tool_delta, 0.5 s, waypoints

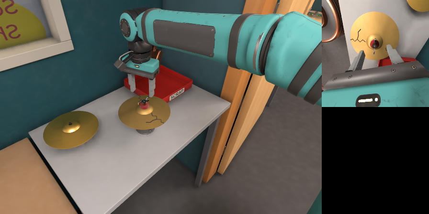R -58 398 568, 1 100 0, -91 1 42, 64. Camera 587, 1 64 77, 100 -2 0

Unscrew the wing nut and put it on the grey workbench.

R497496546
